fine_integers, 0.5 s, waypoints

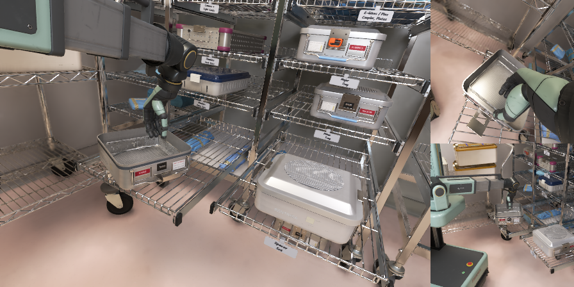R 372 476 153, 8 -29 -95, -48 83 -30, 38, tips 15 19 125, 21 72 126, 4 72 126, -12 73 121. Camera 327 -160 414, 31 86 -41, 95 -29 10
37179,47642,15311,-7915,29949,-4829,3793,1458,1934,12488,2094,7216,12579,436,7237,12557,-1209,7254,12138

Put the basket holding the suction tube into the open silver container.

37425,46810,20029,-7979,30142,-3968,4058,1459,1933,12388,2092,7444,12563,438,7436,12554,-1207,7504,12128
